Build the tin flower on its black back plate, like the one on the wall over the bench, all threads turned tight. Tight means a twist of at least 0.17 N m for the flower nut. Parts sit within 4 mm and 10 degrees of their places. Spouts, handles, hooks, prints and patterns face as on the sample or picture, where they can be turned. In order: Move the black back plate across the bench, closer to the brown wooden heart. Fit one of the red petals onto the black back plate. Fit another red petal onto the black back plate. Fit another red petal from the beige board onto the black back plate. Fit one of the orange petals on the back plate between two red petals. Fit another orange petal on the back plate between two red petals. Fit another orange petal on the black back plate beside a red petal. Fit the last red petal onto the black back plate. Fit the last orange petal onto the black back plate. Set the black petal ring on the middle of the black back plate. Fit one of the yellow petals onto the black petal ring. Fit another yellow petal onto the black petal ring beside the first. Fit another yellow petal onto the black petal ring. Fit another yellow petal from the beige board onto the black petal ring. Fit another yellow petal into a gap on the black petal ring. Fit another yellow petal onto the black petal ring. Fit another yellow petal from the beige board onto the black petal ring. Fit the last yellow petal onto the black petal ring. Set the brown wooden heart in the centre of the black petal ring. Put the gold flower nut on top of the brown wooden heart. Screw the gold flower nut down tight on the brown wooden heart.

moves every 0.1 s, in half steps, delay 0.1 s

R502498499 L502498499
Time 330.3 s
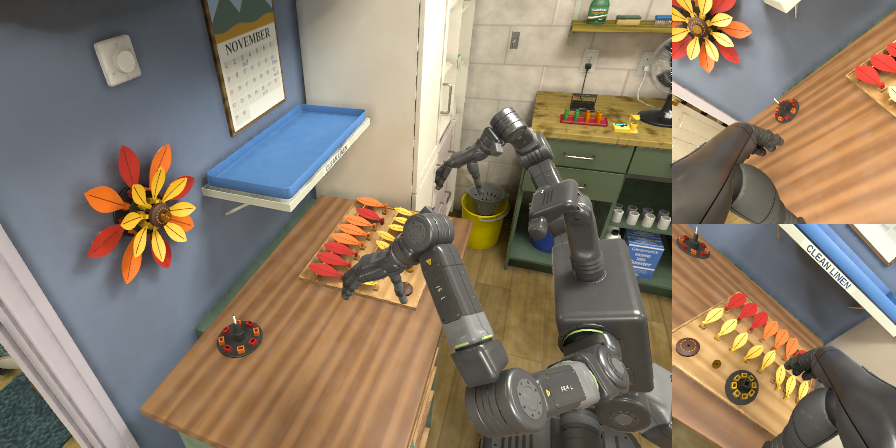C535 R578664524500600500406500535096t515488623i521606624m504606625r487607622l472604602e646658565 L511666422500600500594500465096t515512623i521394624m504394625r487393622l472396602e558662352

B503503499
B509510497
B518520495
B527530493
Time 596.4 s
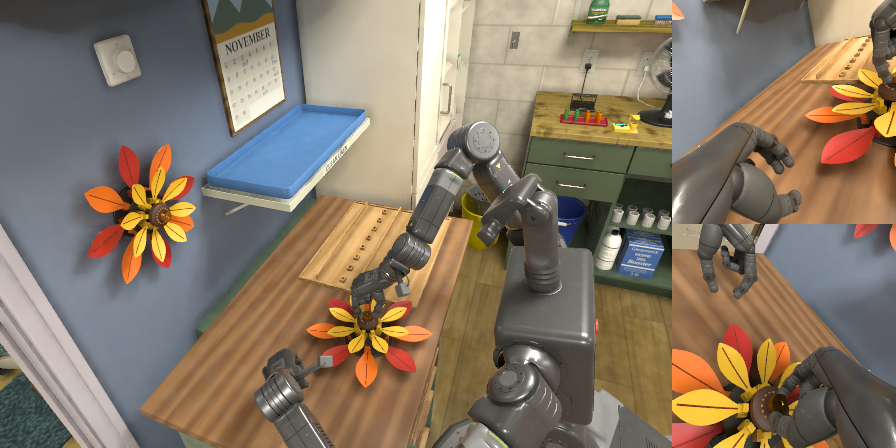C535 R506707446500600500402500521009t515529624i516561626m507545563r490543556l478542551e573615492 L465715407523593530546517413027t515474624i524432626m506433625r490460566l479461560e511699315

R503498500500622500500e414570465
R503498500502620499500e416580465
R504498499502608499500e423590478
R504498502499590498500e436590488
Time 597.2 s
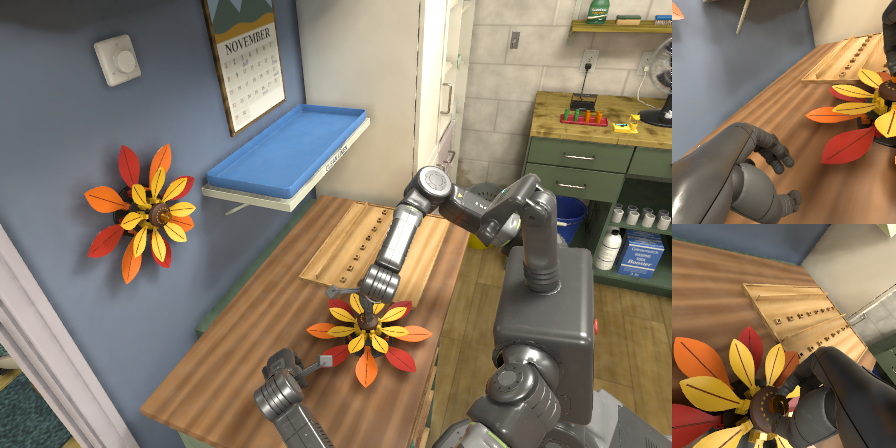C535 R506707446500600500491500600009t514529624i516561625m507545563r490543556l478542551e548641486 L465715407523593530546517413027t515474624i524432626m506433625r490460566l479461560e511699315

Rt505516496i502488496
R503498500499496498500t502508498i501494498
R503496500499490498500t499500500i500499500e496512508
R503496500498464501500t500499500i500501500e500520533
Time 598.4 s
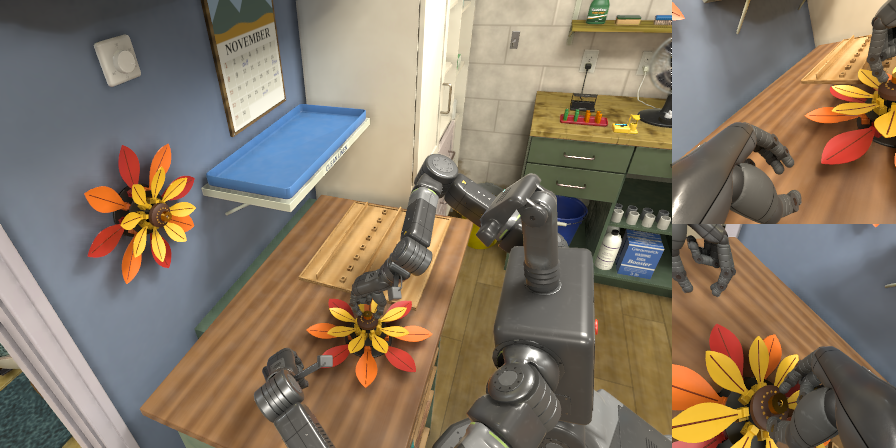C535 R507706445501600500402501520018t514524624i515570625m507544568r490541560l478540554e560647514 L465715407523593530546517413027t515474624i524432626m506433625r490460566l479461560e511699315

R503496500498400501500m500500502r500500502l500500502
R501498502497406500500m500500502r500500502
R501498502497408500500
R501498502500410500500r500499501l501500501
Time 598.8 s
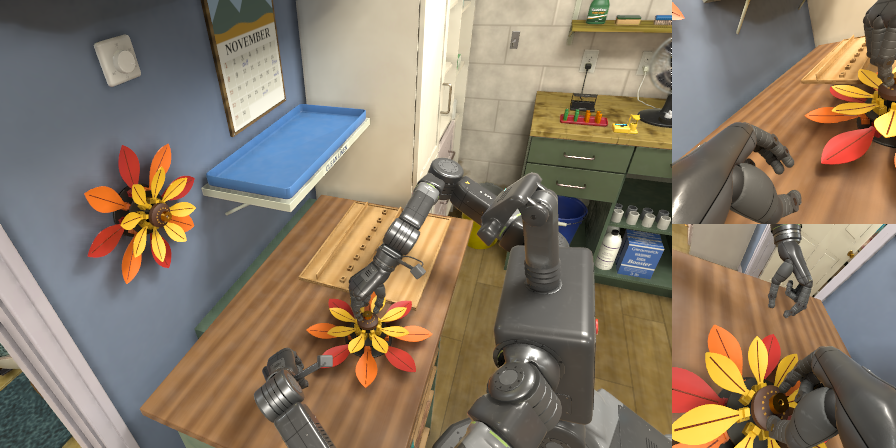C535 R507706446500600500414500449017t515524624i516570626m507543573r490541564l478540558e567658527 L465715407523593530546517413027t515474624i524432626m506433625r490460566l479461560e511699315

R501498502501406502500e468592491
R502498499500398500500r500499501
R501500502499394498500l500499501
R501496502498390501500
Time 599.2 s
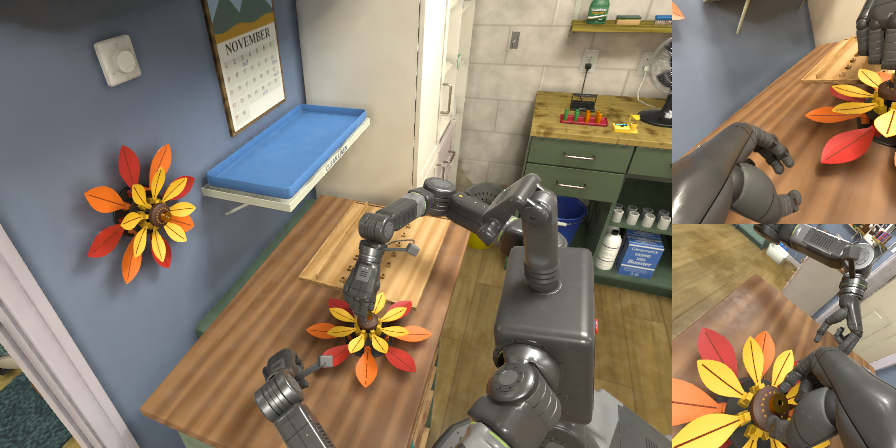C535 R507706446501600500465501406017t515525624i516570626m507543574r490540565l479540559e562674526 L465716407523593530546517413027t515474624i524432626m506433625r490460566l479461560e511699315

R504498499498388501500
R504498499500386503500e440494417
R503498500501386502500e443470410
R503498500501388502500e453442410
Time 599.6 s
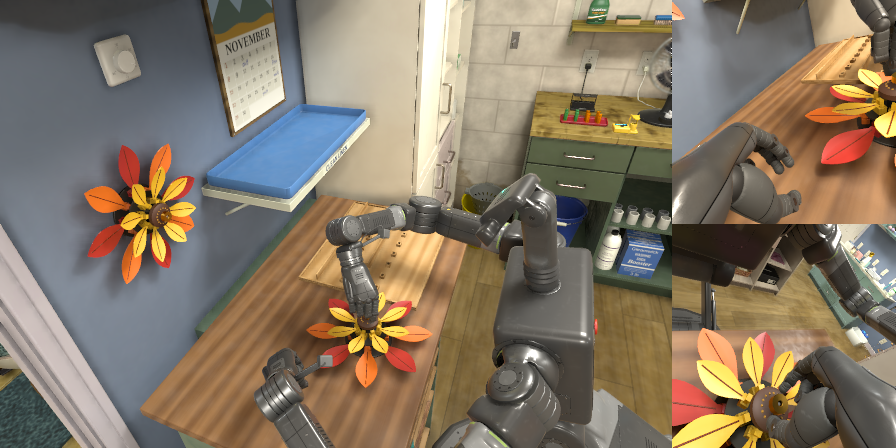C535 R507706445500600499543499410017t515525624i516570626m507543574r490540566l478539560e551678512 L465715407523593530546517413027t515474624i524432626m506433625r490460566l479461560e511699315

R503498500500410500500t500505500i500494500e468442427
R501494502501456502500
R502498503501488502500i500494500
Rt500499500i500494500
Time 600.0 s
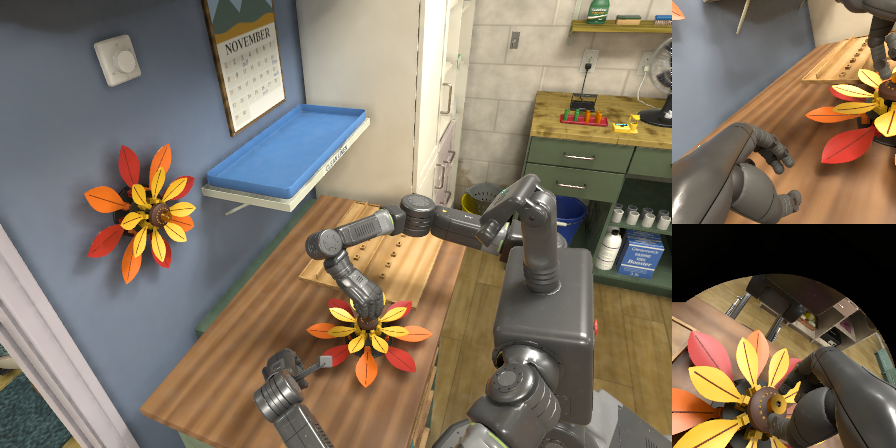C535 R506706445501600499586499450011t515528624i516566626m507543574r490540566l478539560e544668499 L465715407523592530546517413027t515474624i524432626m506433625r490460566l479461560e511699315

Rt500501500i500496499
Rt500506498i501492497m500501498r500500499l501500499
Rt501512497i502487496m500500497r500500497l501500497
Rt501513496i502485495m500500497
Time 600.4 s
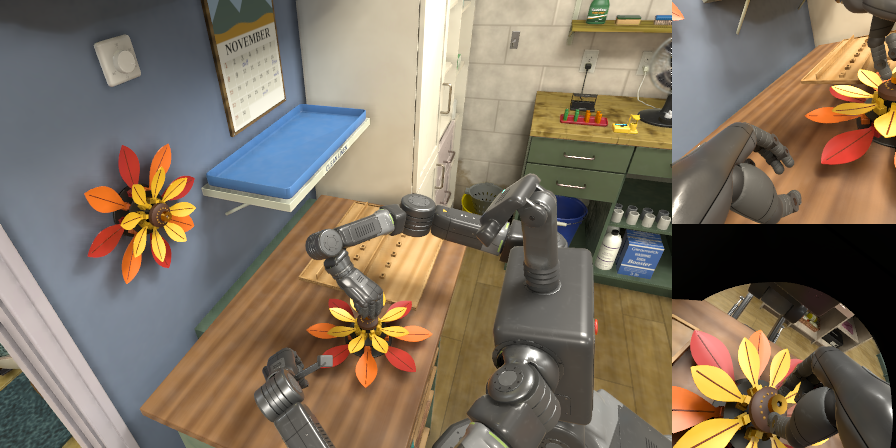C535 R507706445500600499587500450009t515529624i515563626m507543574r490540566l479539559e544668499 L465715407523593530546517413027t515474624i524432626m506433625r490460566l479461560e511699315

R503498500500500500500t501510497i502487496m500500497r500500497l501500497
Rt500508498i502489497m500500497r500500497l501501497
Rt500503499i501493498m500500497
Rt500504499m500500497r500500497l500500498
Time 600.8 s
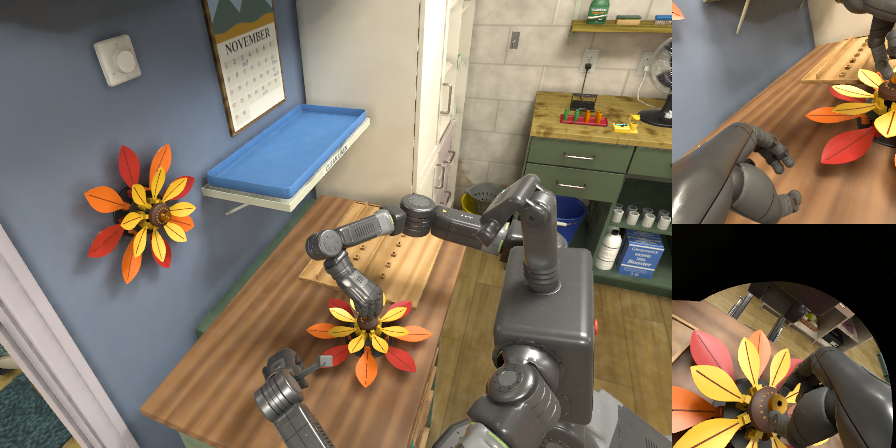C535 R507706445500600500587500450008t515530624i515563625m507544570r490540562l479539556e544668499 L465715407523593530546517413027t515474624i524432626m506433625r490460566l479461560e511699315

Rm500500497r500501498l500501498
R501498502500504500500i501494498m500500497
R501498502501530502500
R502498503501560502500m500501499r500501499e524500549
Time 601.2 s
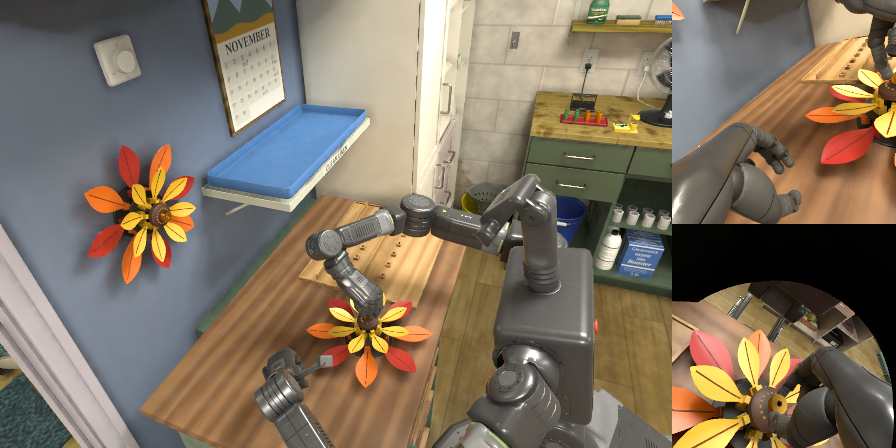C535 R507706445500600500586499449009t515529624i515563625m507544566r490541559l479541553e544668499 L465715407523593530546517413027t515474624i524432626m506433625r490460566l479461560e511699315

R501498504501588502500t500506499i501492498l500500499
R501498504500602500500t501507499i501491498m500501499r500501498l500501499e551492582
R502498503498610501500t502508498i502489497m500500498
R501498502498610501500t502509497i502487496r499501499l500501499e565474576
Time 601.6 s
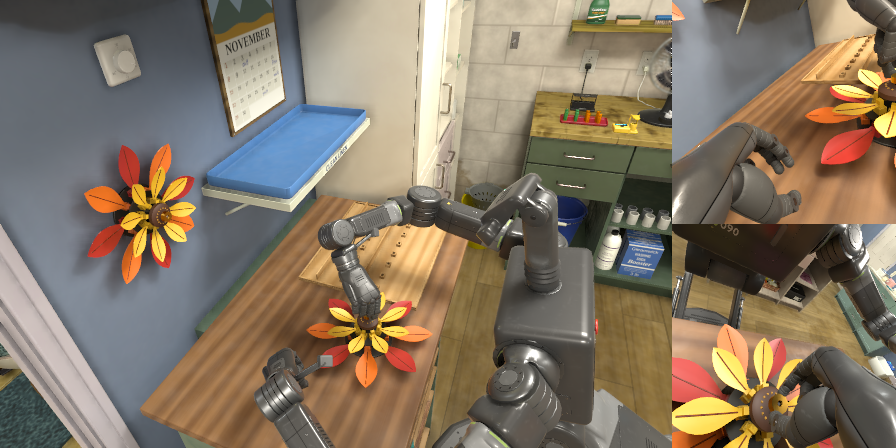C535 R507706445500600501546501411008t514530624i515563625m507545565r490542558l479541552e551668512 L465715407523593530546517413027t515474624i524432626m506433625r490460566l479461560e511699315

R501498502498610501500t502510497i502486495r499501499
R501498502498606501500t502511497i502485495e561442544
R502498503498598501500i502486496e555420524
R502498503498590501500
